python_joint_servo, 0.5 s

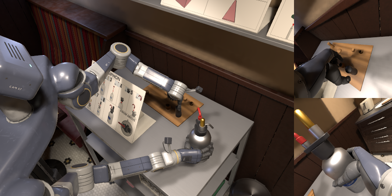R joints -85 43 85 57 -29 8 62, 550 203 973, 50 81 -30, 85 -52 2, 90, tips 16 -10 123, 22 95 125, 5 95 126, -12 95 123, -26 90 109. L joints 58 80 -112 80 51 -86 124, 477 456 967, 0 0 -100, 3 -100 0, 39, tips 15 -9 124, 15 -84 126, 6 -43 74, -10 -40 66, -22 -39 59. Torso joints 714. Base. Camera 401 -404 1902, -7 70 -71, 99 -2 -11
right.servo_j([-1.487, 0.752, 1.489, 0.986, -0.506, 0.139, 1.074])
right.gripper.move(0.090)
right.move_thumb(0.016, -0.010, 0.123)
right.move_index(0.022, 0.095, 0.125)
right.move_middle(0.005, 0.095, 0.126)
right.move_ring(-0.012, 0.095, 0.123)
right.move_little(-0.026, 0.090, 0.109)
left.servo_j([1.016, 1.402, -1.953, 1.388, 0.888, -1.502, 2.166])
left.gripper.move(0.039)
left.move_thumb(0.015, -0.009, 0.124)
left.move_index(0.015, -0.084, 0.126)
left.move_middle(0.006, -0.043, 0.074)
left.move_ring(-0.010, -0.040, 0.066)
left.move_little(-0.022, -0.039, 0.059)
torso.move(0.714)
base.move(0.000, 0.000, 0.000)

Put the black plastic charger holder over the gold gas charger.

right.servo_j([-1.481, 0.748, 1.488, 0.971, -0.504, 0.135, 1.078])
right.gripper.move(0.075)
right.move_thumb(0.012, 0.034, 0.125)
right.move_index(0.021, 0.070, 0.125)
right.move_middle(0.005, 0.074, 0.124)
right.move_ring(-0.012, 0.087, 0.123)
right.move_little(-0.027, 0.087, 0.110)
left.servo_j([1.015, 1.402, -1.953, 1.386, 0.889, -1.502, 2.164])
left.gripper.move(0.090)
left.move_thumb(0.015, 0.012, 0.124)
left.move_index(0.022, -0.105, 0.124)
left.move_middle(0.005, -0.095, 0.126)
left.move_ring(-0.010, -0.040, 0.065)
left.move_little(-0.021, -0.039, 0.059)
